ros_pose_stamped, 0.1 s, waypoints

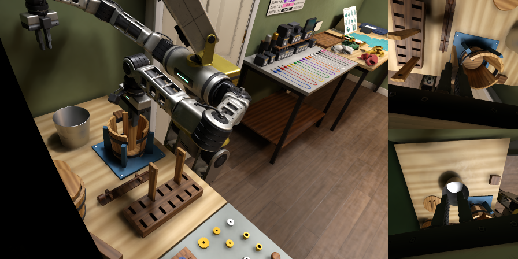R 482 -381 392, 0 0 -100, -96 -28 0, 16. L 358 68 296, 1 -7 -100, 8 -99 7, 9. Base. Camera 706 707 864, -55 -55 -62, -78 61 14
right_pose: {position: {x: 0.4818, y: -0.3809, z: 0.3915}, orientation: {x: -0.800, y: 0.600, z: 0.000, w: 0.000}}
right_gripper: {position: 0.0163}
left_pose: {position: {x: 0.3584, y: 0.0677, z: 0.2955}, orientation: {x: 0.999, y: 0.038, z: 0.003, w: 0.037}}
left_gripper: {position: 0.0086}
base: {forward: 0.0000, left: 0.0000, turn_left: 0.000}

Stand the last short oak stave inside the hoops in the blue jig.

right_pose: {position: {x: 0.4810, y: -0.3807, z: 0.3915}, orientation: {x: -0.801, y: 0.599, z: 0.002, w: 0.001}}
left_pose: {position: {x: 0.3301, y: 0.0075, z: 0.3122}, orientation: {x: 0.984, y: -0.171, z: -0.008, w: 0.053}}
left_gripper: {position: 0.0000}
base: {forward: 0.0006, left: 0.0000, turn_left: 0.000}
